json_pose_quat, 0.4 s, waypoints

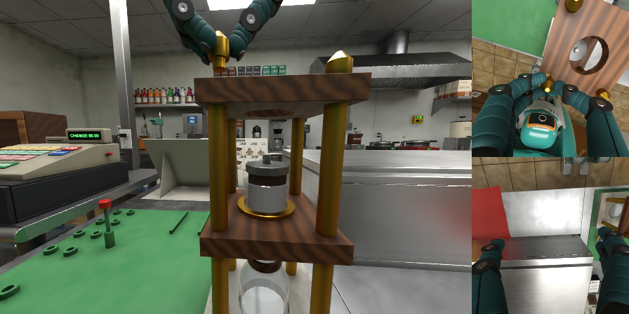R 377 -321 360, 0 0 -100, 0 100 0, 126, tips 0 -75 146, 12 74 147, -12 74 147. L 350 32 361, 0 0 -100, 25 -97 0, 8, tips 0 12 143, 12 -13 146, -12 -13 146. Base. Head 5 7. Camera 200 8 276, 99 8 -13, 8 -100 0
{"right": {"position": [0.377, -0.321, 0.360], "rotation": [0.002, 0.000, -1.000, -0.002], "gripper": 0.126, "thumb": [0.000, -0.075, 0.146], "index": [0.012, 0.074, 0.147], "middle": [-0.012, 0.074, 0.147]}, "left": {"position": [0.350, 0.032, 0.361], "rotation": [0.001, -0.992, -0.129, 0.001], "gripper": 0.008, "thumb": [0.000, 0.012, 0.143], "index": [0.012, -0.013, 0.146], "middle": [-0.012, -0.013, 0.146]}, "base": [0.000, 0.000, 0.000], "head": [0.083, 0.130]}

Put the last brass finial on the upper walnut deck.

{"left": {"position": [0.349, 0.034, 0.352], "gripper": 0.000, "thumb": [0.000, -0.009, 0.132], "index": [0.012, 0.005, 0.137], "middle": [-0.012, 0.005, 0.137]}}
